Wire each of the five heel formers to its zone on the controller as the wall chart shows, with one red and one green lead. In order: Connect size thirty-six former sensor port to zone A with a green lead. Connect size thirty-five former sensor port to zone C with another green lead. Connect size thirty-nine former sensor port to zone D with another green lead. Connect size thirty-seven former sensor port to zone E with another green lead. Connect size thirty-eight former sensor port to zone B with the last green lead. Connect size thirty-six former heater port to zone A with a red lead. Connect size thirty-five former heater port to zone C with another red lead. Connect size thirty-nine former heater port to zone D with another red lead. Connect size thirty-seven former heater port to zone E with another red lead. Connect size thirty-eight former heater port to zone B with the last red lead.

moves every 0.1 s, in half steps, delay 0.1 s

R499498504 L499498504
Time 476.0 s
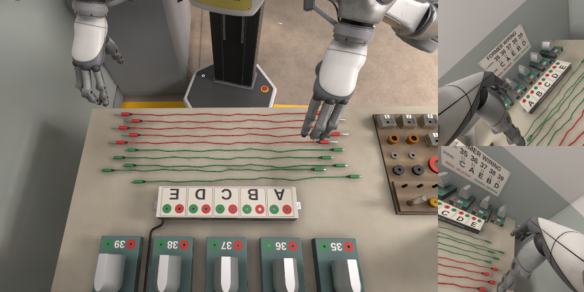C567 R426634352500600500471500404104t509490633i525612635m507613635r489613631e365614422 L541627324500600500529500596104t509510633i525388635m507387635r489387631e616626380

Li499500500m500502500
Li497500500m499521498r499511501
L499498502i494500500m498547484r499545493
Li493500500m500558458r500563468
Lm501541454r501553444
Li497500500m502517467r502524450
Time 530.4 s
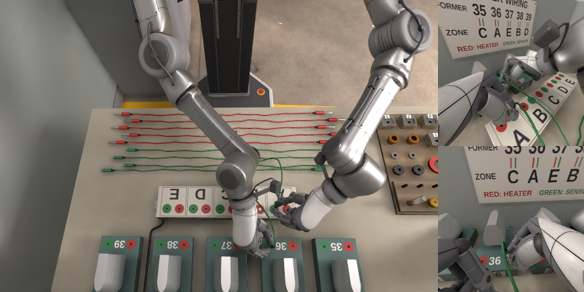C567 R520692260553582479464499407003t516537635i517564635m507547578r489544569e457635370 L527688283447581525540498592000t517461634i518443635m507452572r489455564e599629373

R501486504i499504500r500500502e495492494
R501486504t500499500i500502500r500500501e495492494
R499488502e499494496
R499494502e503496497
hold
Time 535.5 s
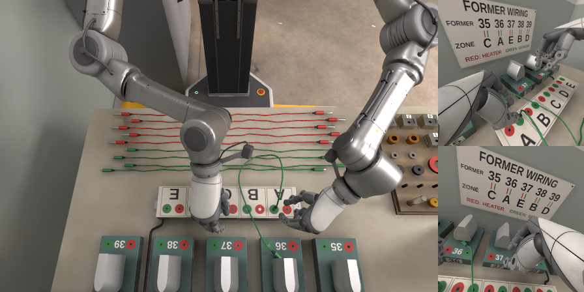C567 R489667275523596485470493405008t516534634i517568636m507547580r489543571e417627366 L532679280450583523541500591010t515468634i517432635m507453576r489456569e603622372

R414490544511494534500 L497484495478512477500m499500502
R421498542510494536500 L497486495478512475500
R423506542508494536500 L497486495478512475500
R419514543508494536500e458480509 L496488493478512477500m500500501
R414522546508494536500 L494490492478512477500
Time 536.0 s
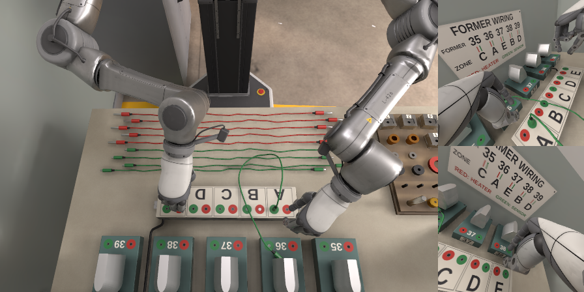C567 R466665287492599493478491403008t516533634i517568636m507547580r489543571e402621368 L533674277471595510552507585008t516466634i517432635m506453579r489456571e604617370

R412522545508494536500 L494490492478512475500
R411524547508494536500 L494492492478514475500
R411526547509494534500e458488521 L494496492478514477500
R411526547509494534500e460490522 L494498492476512476500
R413524548509496534500e462492522 L492500491476512474500
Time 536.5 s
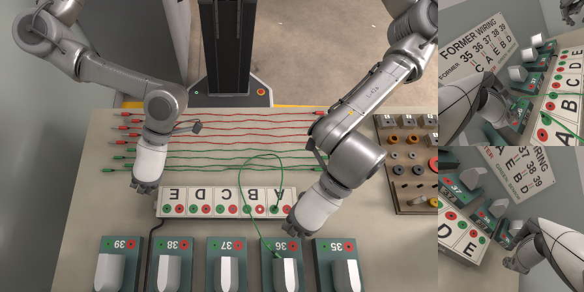C567 R438672300458591498488492401008t516533634i517568636m507547580r489543571e386617375 L532672272495599490565511575008t516466634i517432635m507453580r489456571e602616368

R420526546508496536500e470494518 L490504491478512475500
R429526538507494535500 L491508489478512477500
R436532534508494531500 L492516485478512477500
R438538534507496527500 L488524484478512477500
R439546532504498524500 L485528485478512477500
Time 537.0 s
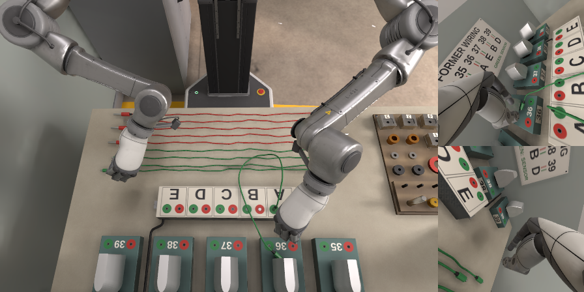C567 R417680311432573501495496400008t516533634i517568636m507547580r489543571e379617381 L530675268515594468576510565008t516466634i517432635m507453580r489456571e597620367

R443552532503498520500e489514518 L487528486478512475500
R452552528504498516500e494514513 L487528486478512475500
R462550522504498514500e501520511 L487528486478512477500
R472546517502498513500e506522508 L487530486476512476500
R477538514501498511500 L490528485478512477500
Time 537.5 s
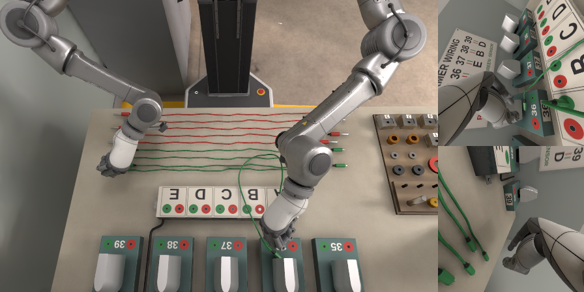C567 R403693318421561502497499400008t516533634i517568636m507547580r489543571e377622385 L527683262531579447584503554008t516466634i517432635m507453580r489456571e588628367

R487524511502498507500 L493520490484510483500
R494508505 L497506497
hold
hold
hold
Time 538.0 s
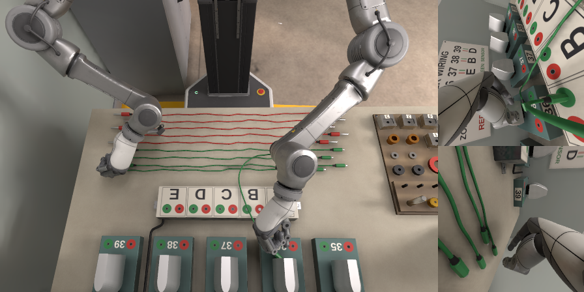C567 R400698320418557502498500400008t516533634i517568636m507547580r489543571e377623386 L526686259535571438587500549008t516466634i517432635m507453580r489456571e585631368

R501498502
R501498502
R505496504 L503498503
L503498503498500499500
hold
hold
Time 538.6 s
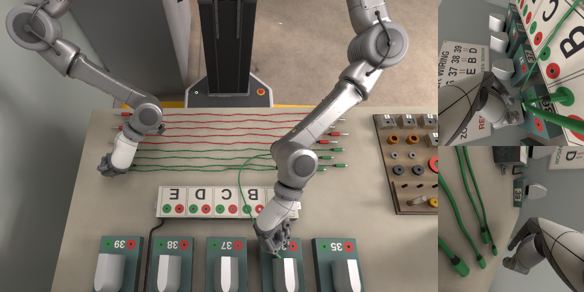C567 R400698320418557502498500400008t516533634i517568636m507547580r489543571e377624386 L526686259535570438587500549008t516466634i517432635m507453580r489456571e586632368

L499498502502498501500t500501500i500499500
L494498500505486504500t500498500i500503500
L488498499508474509500t500497499i500503499
L487496496508468509500t500499500i499500500
L485498496509468507500t500501500i500499500
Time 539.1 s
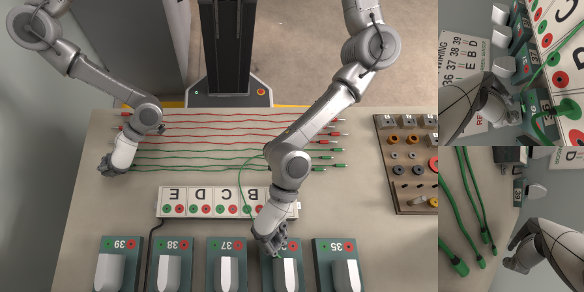C567 R401698320418557502498500400008t516533634i517568636m507547580r489543571e377624386 L525686259540575446580501560005t516464634i517434635m507453580r489456571e582632367

L487502496510468507500t500497499i500503499m500500499
L489506495508470509500t500501500i500500501m500499500
L493514494505478506500t500501500i500499500
L499520498503486503500t500496499i501504499m500500499r500500499
L502512501t500501501i500501500m500500501r500500501
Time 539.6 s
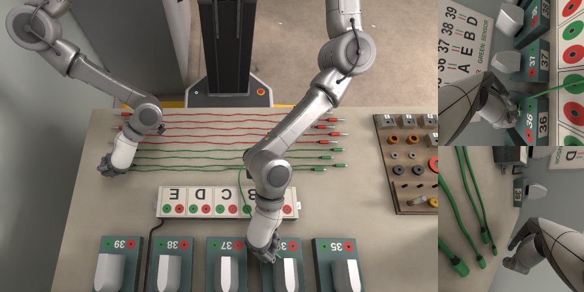C567 R400698320418558502498500400008t516533634i517568636m507547580r489543571e377624386 L522690257547581464561500579005t516464633i517434635m507453580r489456571e566634365

hold
L503498503500500500500t500497499i500503499m500500499r500500499
Lt500499500i499500500m499500500r501500500
Li500499500m500500501r501500500
L504502501500502500500t500502501m500500501r500500501
L504506499500506500500
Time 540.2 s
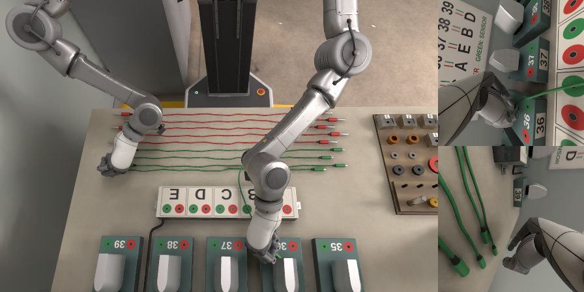C567 R400698320418557502498500400008t516533634i517568636m507547580r489543571e377624386 L522691257547581464561500579004t516464634i517435635m507453581r490456571e566634365

L504508501
L503508503
L501506502
L501504502
hold
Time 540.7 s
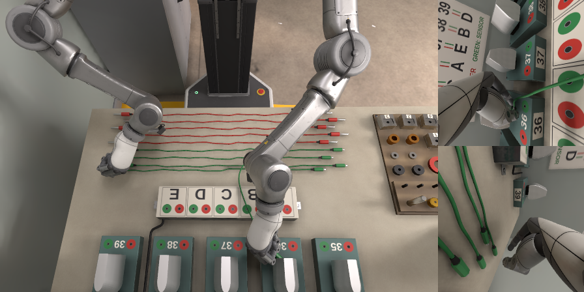C567 R400698320418557502498500400008t516533634i517568636m507547580r489543571e377624386 L522693257546581463563500578004t516464634i517435635m507453580r489456572e565635365

hold
hold
Lt501497500i500502500
L501500502t501495500i500503500
L499500502
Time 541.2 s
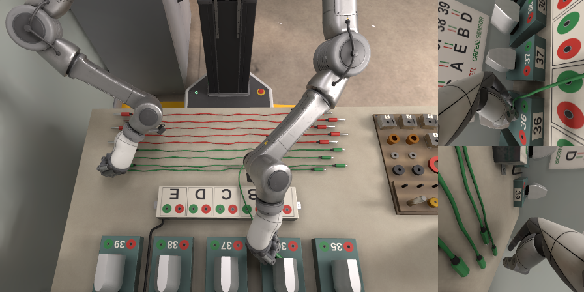C567 R400698320418557502498500400008t516533634i517568636m507547580r489543571e377624386 L522694257546581463563500578001t517462634i517436635m507453580r489456572e565635366

Lt501496500i500503500
Lt500496500i500503500
Li500504500
Lt500498499i500502499
Lt500493497i501507497m500500497r500500497
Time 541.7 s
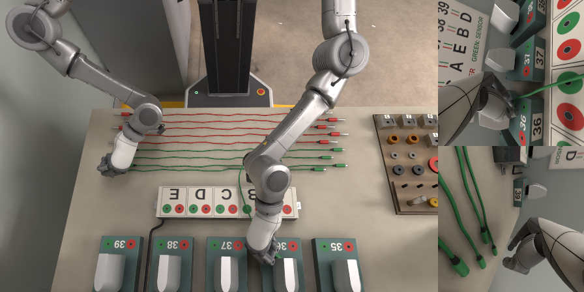C567 R400698320418557502498500400008t516533634i517568636m507547580r489543571e377624386 L522694257546581463563500578000t517458635i517438636m507453580r489456572e565635365

L500496506t501487495i502512495
L499494512t501487495m500500496r500500497
L494490519499498504500t501487496i502512496m500500497r500500497e510500501
L494484521500494508500t501487496m500500497r500500497
L499484516500484515500t500492497i501508497m500500497r500500497
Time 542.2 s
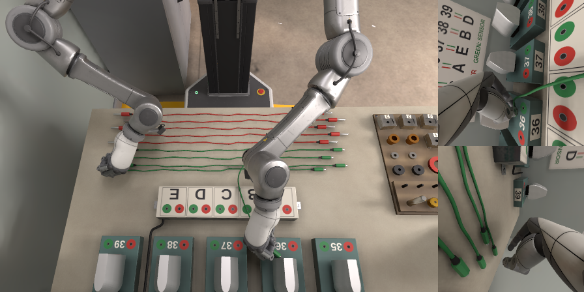C567 R400698320418557502498500400008t516533634i517568636m507547580r489543571e377624386 L521692260544582464561502579000t517457634i517440635m507452575r489456567e568636366

L502488509500478521500t500495499i501505499m500500497r500499497
L503488505501476525500t500495498m500500497r500499497
L505486506501474527500m500500497
L505486506499474527500t501493498i501506498m500500497r500499498
L505486504499474525500
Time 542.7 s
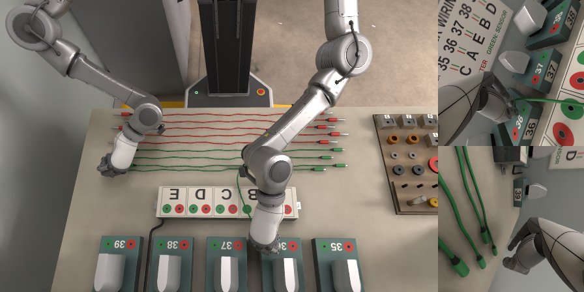C567 R400698320418557502498500400008t516533634i517568636m507547580r489543571e377624386 L521690261532591473542512590000t517458634i518440635m507452571r489455563e568638368

L507488504499474525500
L505488506499476527500
L505488504501474527500
L505492504501474525500
L505494504499474525500
